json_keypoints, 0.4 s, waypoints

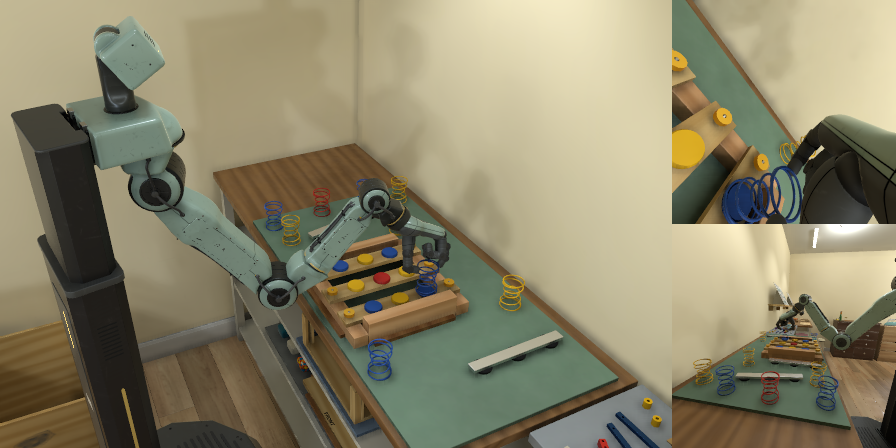R 645 -296 136, -2 -34 -94, 99 -16 4, 32, tips 22 22 131, 20 93 137, 8 53 78, -13 51 69. Camera -312 -1288 1112, 48 71 -52, 83 -56 -1
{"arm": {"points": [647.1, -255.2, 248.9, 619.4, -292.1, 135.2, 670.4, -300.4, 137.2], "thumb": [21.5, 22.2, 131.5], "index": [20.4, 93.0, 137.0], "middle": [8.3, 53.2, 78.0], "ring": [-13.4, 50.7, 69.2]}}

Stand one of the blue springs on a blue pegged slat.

{"arm": {"points": [647.3, -255.4, 241.1, 621.0, -292.5, 127.4, 668.9, -300.3, 129.3], "thumb": [21.2, 24.5, 131.6], "index": [21.0, 90.9, 137.0], "middle": [8.2, 52.7, 78.7], "ring": [-13.4, 50.7, 69.1]}}
